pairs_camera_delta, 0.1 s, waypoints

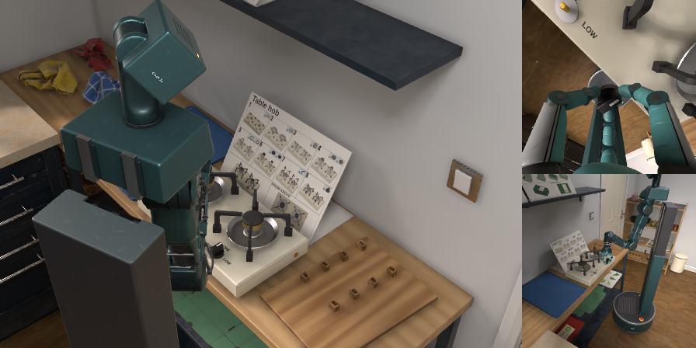R -220 137 1769, 1 78 63, 84 33 -42, 32, tips 0 -24 152, 22 12 152, -21 12 152. Base. Camera 1343, 0 -78 -63

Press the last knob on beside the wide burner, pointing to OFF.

position x=-53 y=-64 z=+78 rotation rx=+0.3 ry=-6.4 rz=-4.3 grip=-15 thumb thumb_x=+0 thumb_y=+11 thumb_z=-5 index index_x=-14 index_y=-8 index_z=-6 middle middle_x=+15 middle_y=-7 middle_z=-6 | base forward=+0 left=+0 turn_left=+0.0
